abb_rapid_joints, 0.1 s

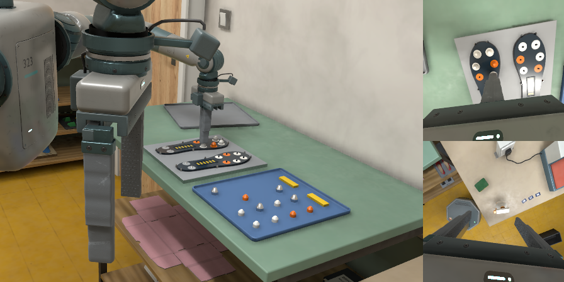R joints 4 125 3 122 -56 78 -152, 394 -455 321, 0 0 -100, 0 -100 0, 128. L joints 64 85 -76 113 -97 80 -118, 441 540 44, 0 1 -100, 56 -83 -1, 0. Torso joints 720. Base. Camera 503 -920 595, -2 93 -36, 100 5 7
T_ROB_R: MoveAbsJ [3.9,124.9,3.0,122.3,-56.2,77.8,-151.7], vmax, fine, tool0;
T_ROB_R: g_MoveTo 128.0;
T_ROB_L: MoveAbsJ [64.2,85.5,-75.9,113.0,-96.6,80.5,-117.8], vmax, fine, tool0;
T_ROB_L: g_MoveTo 0.0;
Set_torso [720.3];
Set_base [0.0,0.0,0.0];

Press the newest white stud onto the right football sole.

T_ROB_R: MoveAbsJ [3.9,124.8,2.9,122.4,-56.4,77.7,-151.6], vmax, fine, tool0;
T_ROB_L: MoveAbsJ [67.4,82.8,-76.0,115.1,-96.3,83.7,-113.3], vmax, fine, tool0;
Set_torso [721.4];
Set_base [-0.1,0.1,0.0];
